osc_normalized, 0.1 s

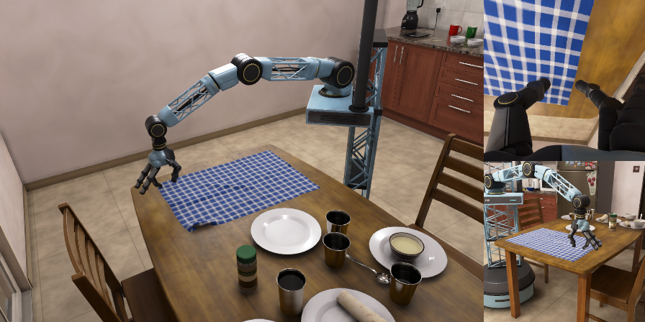R 763 590 70, 0 0 -100, 63 78 0, 47, tips 0 -39 176, 30 125 157, 0 31 178, -30 125 157. Camera 0 1835 968, 26 -83 -50, -96 -27 -5

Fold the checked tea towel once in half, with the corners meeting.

[0.019, -0.018, 0.003, -0.001, -0.001, -0.121, 0.73, 0.000, 0.077, -0.012, 0.000, -0.031, 0.025, 0.000, -0.097, -0.031, 0.000, -0.031, 0.025]
